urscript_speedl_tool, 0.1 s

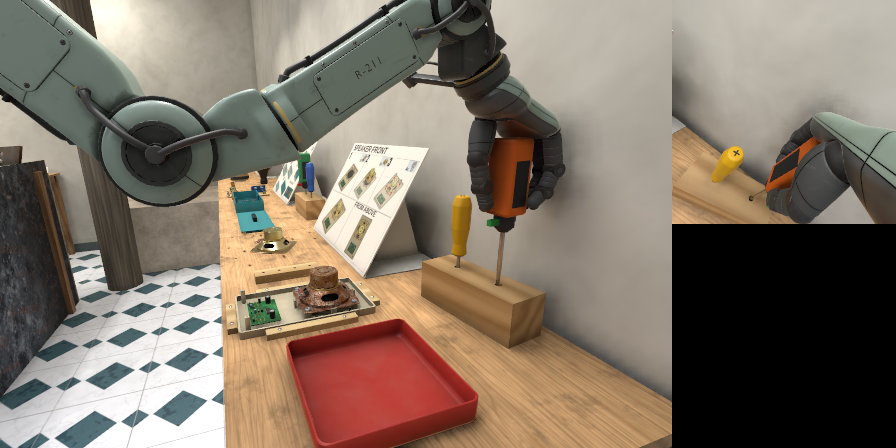R 239 104 509, 1 100 0, 93 -1 36, 36, tips 20 27 148, 27 81 150, 5 83 150, -16 75 146. Base. Camera 310, -1 26 97, 100 4 0

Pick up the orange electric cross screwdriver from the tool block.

speedl(in_tool([0.060, -0.103, -0.057, 0.00, 0.00, 0.00]), a=5)
rq_move(207)
set_thumb([0.000, 0.000, 0.000])
set_index([0.000, 0.000, 0.000])
set_middle([0.000, 0.000, 0.000])
set_ring([0.000, 0.000, 0.000])
set_base([0.000, 0.000, 0.00])
